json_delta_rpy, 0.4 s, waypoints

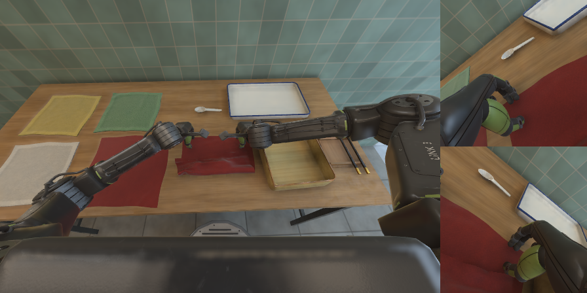R 478 -85 18, 4 6 -100, 100 4 5, 29, tips 15 25 125, 24 69 125, 6 69 126, -10 40 66, -21 39 60. L 478 124 17, 3 -7 -100, -100 -3 -3, 31, tips 15 -24 124, 23 -70 125, 6 -69 125, -10 -40 66, -21 -39 59. Base. Head 0 57. Camera 93 0 577, 54 0 -84, 0 -100 0

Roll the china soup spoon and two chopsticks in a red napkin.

{"right": {"position": {"x": -0.6, "y": 0.1, "z": -5.2}, "thumb": {"thumb_x": 0.2, "thumb_y": 0.0, "thumb_z": 0.1}, "index": {"index_x": 0.0, "index_y": -0.7, "index_z": 0.0}, "middle": {"middle_x": 0.0, "middle_y": 0.2, "middle_z": 0.1}, "ring": {"ring_x": 0.0, "ring_y": 0.0, "ring_z": -0.7}, "little": {"little_x": 0.3, "little_y": 0.1, "little_z": -0.6}}, "left": {"position": {"x": -0.3, "y": -0.9, "z": -4.2}, "rotation": {"roll": 0.0, "pitch": 0.0, "yaw": -0.5}, "thumb": {"thumb_x": 0.2, "thumb_y": 0.2, "thumb_z": -0.1}, "index": {"index_x": 0.6, "index_y": 0.7, "index_z": 0.2}, "middle": {"middle_x": 0.0, "middle_y": 0.1, "middle_z": 0.0}, "ring": {"ring_x": 0.1, "ring_y": 0.0, "ring_z": -0.7}, "little": {"little_x": -0.4, "little_y": -0.1, "little_z": -0.7}}}
